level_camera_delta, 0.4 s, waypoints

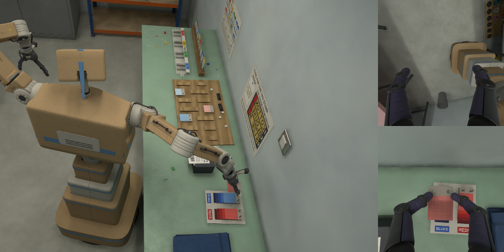R 456 1388 718, 50 87 2, 5 0 -100, 37, tips 0 -25 146, 0 28 147. L -659 1293 1270, 0 100 0, 99 0 -16, 126, tips 0 75 146, 0 -74 147. Base. Camera 1528, 12 79 60, 99 -15 0

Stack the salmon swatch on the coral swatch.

R517526414500502499485t500529487i500459480 L500500500
